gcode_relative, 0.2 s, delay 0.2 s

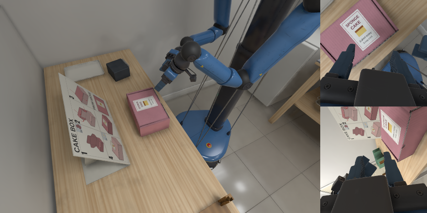R 434 -125 198, 90 32 -30, -34 6 -94, 40. L 501 -50 211, 28 -38 -88, -87 -49 -6, 70. Base. Camera 848 413 745, -38 -51 -77, -83 56 4

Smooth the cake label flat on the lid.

T2 G91 G1 X-0.7 Y0.5 Z1.1
